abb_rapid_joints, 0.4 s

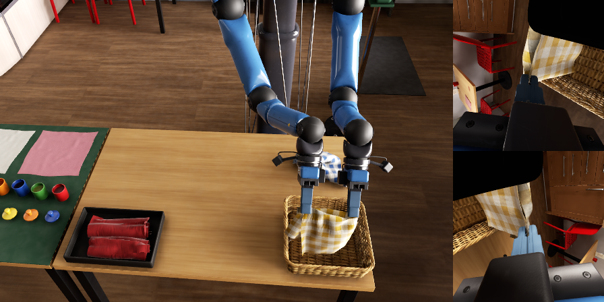R joints -21 49 68 -19 -80 -65, 785 -26 235, 66 -9 -75, 74 -9 66, 4. L joints -9 47 72 -1 -78 -88, 803 103 235, 65 -8 -76, -75 10 -65, 2. Torso joints 616. Base. Camera 1440 -237 1156, -70 0 -72, 3 100 -3
T_ROB_R: MoveAbsJ [-20.6,49.0,68.4,-18.6,-80.1,-65.1], vmax, fine, tool0;
T_ROB_R: g_MoveTo 4.3;
T_ROB_L: MoveAbsJ [-9.2,47.0,72.4,-1.3,-78.5,-88.3], vmax, fine, tool0;
T_ROB_L: g_MoveTo 2.4;
Set_torso [616.5];
Set_base [0.0,0.0,0.0];

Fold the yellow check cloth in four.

T_ROB_R: MoveAbsJ [-20.5,49.3,68.5,-18.5,-80.4,-65.2], vmax, fine, tool0;
T_ROB_R: g_MoveTo 5.7;
T_ROB_L: MoveAbsJ [-9.3,47.3,72.4,-1.3,-78.8,-88.2], vmax, fine, tool0;
T_ROB_L: g_MoveTo 5.6;
Set_torso [613.8];
Set_base [0.0,-0.1,0.0];
